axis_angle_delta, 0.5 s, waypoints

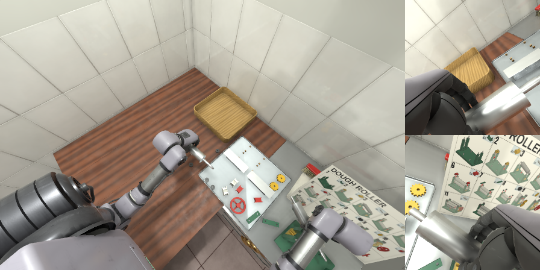R 481 -299 183, -35 20 -91, 80 -44 -41, 37, tips 16 22 124, 23 73 125, 5 73 126, -12 43 56, -28 40 51. L 389 289 217, 0 0 -100, -100 0 0, 37, tips 14 -16 124, 22 -67 126, 5 -68 126, -12 -43 55, -28 -40 51. Base. Head 43 63. Camera 206 43 939, 33 31 -89, 68 -73 0

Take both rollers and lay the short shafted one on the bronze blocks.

right position: 0.1 0.1 0.2; rotation: -0.94 0.01 0.35 0.1; gripper: 2.2; thumb: 0.6 4.7 -2.2; index: -0.2 -2.7 -0.8; middle: 0.0 -2.6 -1.1; ring: 0.0 0.0 0.0; little: 0.0 0.0 0.0
left position: 0.1 0.1 0.3; rotation: -0.36 -0.93 0.03 0.1; gripper: 2.2; thumb: 0.7 -5.1 -2.2; index: -0.2 2.8 -1.1; middle: 0.0 2.4 -1.2; ring: 0.0 0.1 0.0; little: 0.0 0.0 0.0
base: -1.6 -2.3 -5.0
